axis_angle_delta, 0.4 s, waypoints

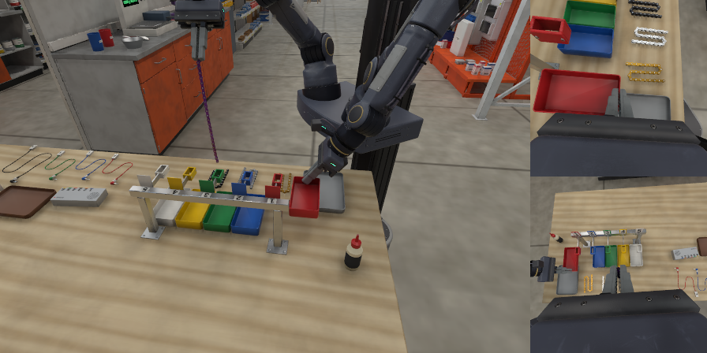R 618 143 393, 29 49 -82, 86 -51 0, 5. L 405 336 81, 48 -31 -82, -55 -84 0, 2. Camera 773 916 580, -31 -75 -59, -92 40 -2

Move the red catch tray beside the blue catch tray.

right position: -0.2 0.0 0.0; rotation: -0.44 0.89 0.15 0.2; gripper: 0.0
left position: 0.0 0.0 0.0; rotation: 0.11 -0.12 -0.99 0.5; gripper: 0.0
